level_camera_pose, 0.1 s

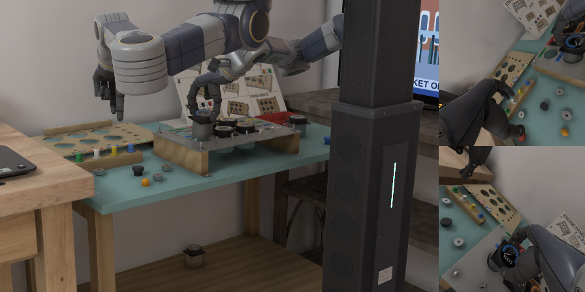R -37 361 1580, -11 98 14, -75 -17 64, 49, tips 15 15 124, 24 80 126, 6 80 125, -10 43 56, -22 42 50. L -239 329 1449, 0 100 0, 24 0 -97, 63, tips 15 -8 125, 23 -85 125, 6 -86 125, -10 -40 66, -21 -39 59. Base. Camera 500, 0 27 96, 100 -1 0
R491590645489598514425483564049t500500500i500500500m500500500r500500500l500500500 L440582612500600500524500403063t500500500i500500500m500500500r500500500l500500500 B500500500

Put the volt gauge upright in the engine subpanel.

R491590645488598515426481564034t501514498i499493499m500492498 L440582612500600500524500403062
